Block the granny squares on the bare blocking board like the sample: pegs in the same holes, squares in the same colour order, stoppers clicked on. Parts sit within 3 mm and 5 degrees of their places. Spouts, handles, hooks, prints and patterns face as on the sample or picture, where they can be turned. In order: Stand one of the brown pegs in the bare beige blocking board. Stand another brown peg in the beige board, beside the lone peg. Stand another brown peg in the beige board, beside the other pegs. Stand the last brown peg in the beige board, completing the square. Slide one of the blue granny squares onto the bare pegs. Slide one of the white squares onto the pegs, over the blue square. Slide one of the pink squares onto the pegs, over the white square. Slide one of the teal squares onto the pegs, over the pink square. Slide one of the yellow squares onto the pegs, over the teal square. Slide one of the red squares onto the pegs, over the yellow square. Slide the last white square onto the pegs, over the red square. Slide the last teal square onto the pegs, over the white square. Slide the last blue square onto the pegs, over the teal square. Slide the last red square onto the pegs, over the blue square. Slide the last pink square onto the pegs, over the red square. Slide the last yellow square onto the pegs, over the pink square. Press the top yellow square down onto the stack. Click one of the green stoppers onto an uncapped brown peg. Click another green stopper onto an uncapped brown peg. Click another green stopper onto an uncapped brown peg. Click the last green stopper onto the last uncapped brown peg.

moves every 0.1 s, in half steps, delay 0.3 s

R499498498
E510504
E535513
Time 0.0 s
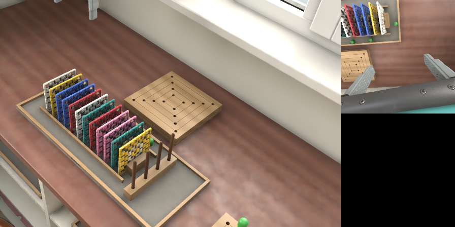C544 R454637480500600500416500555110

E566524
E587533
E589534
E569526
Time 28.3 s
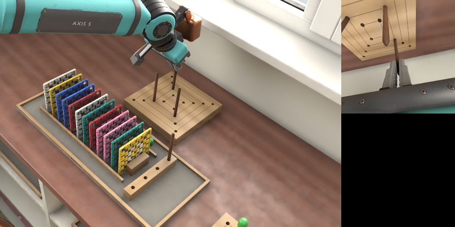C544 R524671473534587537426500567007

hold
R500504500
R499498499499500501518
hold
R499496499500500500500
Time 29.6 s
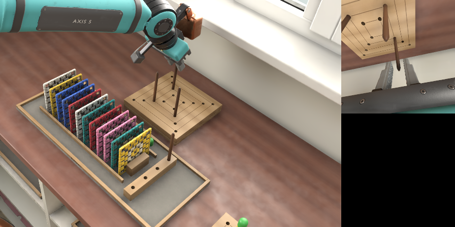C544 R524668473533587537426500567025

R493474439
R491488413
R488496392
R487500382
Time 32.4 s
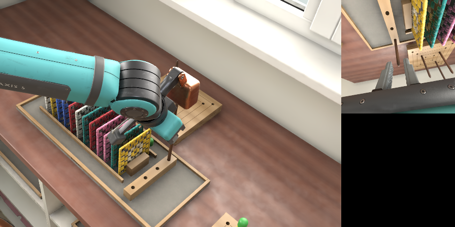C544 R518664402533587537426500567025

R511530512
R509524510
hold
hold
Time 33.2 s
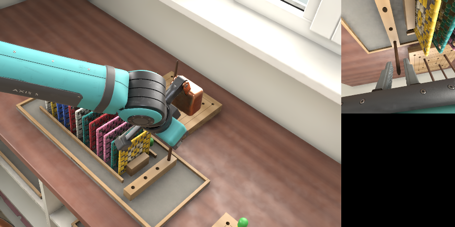C544 R521672405533587537426500567025

hold
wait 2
R497480500
R497460500
R499434501
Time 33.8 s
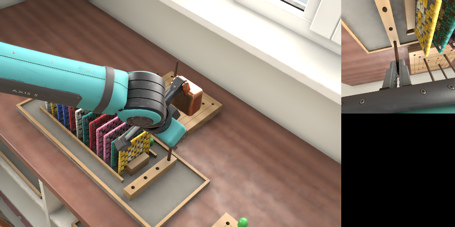C544 R521672405534586537426500567007

R500422508
R505430523
R512450543
R522474572
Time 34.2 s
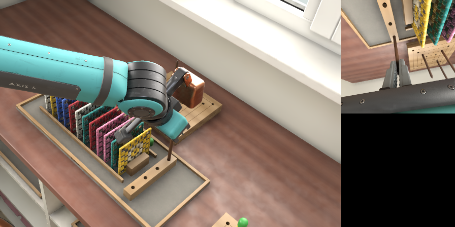C544 R521665405534586537426500567007

R528490596500500500500
R533498613
R536500619
R536500622
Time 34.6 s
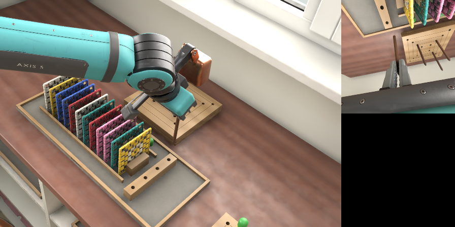C544 R524656414534587537426500567007

R536498622
R536498622
R534500615
R528506596
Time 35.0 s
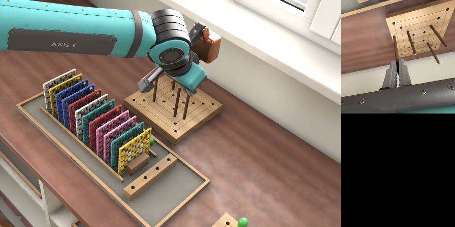C544 R531657436533587536426500567007

R519514572
R511526544
R505532520
R501526507
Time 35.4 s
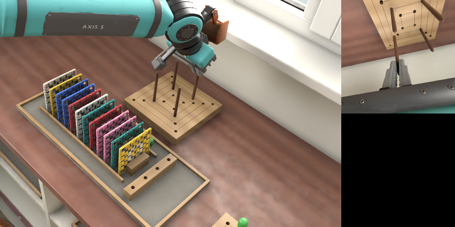C544 R537658455533587537426500567007

hold
hold
hold
hold
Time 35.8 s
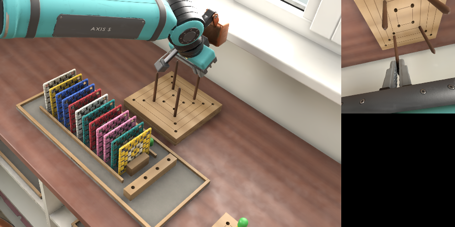C544 R538663459534587537426500567007

R497502500
R497506500
R497510500
R497510500
R497510500
R497510500
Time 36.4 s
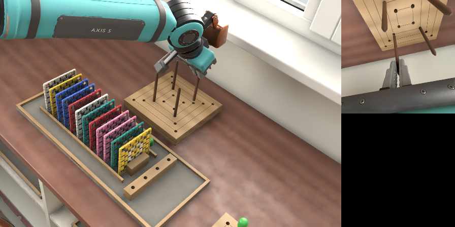C544 R538665460534587537426500567007

R497512500
R497512500
R497512500
R497518500
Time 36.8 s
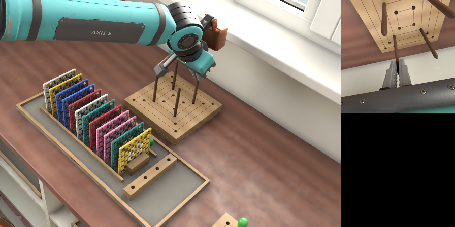C544 R538667460534587537426500567007

R497522500
R497498500500500500500
R497484500500500500500
hold
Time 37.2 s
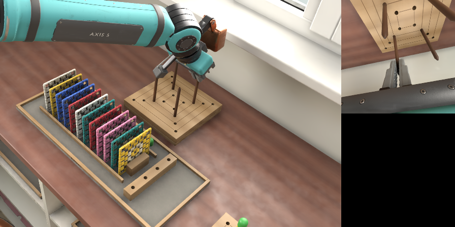C544 R538668459535586538426500567007

hold
hold
hold
R497500497500500500500
